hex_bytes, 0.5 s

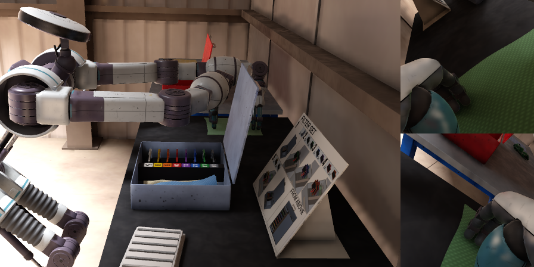R 82 664 2026, 0 100 0, -5 0 100, 72, tips 22 12 153, 30 104 155, 6 104 154. L 274 665 2029, 0 100 0, -2 0 100, 71, tips 21 -12 153, 30 -104 155, 6 -103 154. Base. Camera 1535, 1 34 94, 100 -3 0

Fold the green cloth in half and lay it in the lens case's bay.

7FC80183080080080063580080080080180C8008008008007FB7FF81680080080064E8008008008008008007FE7F2806800800800
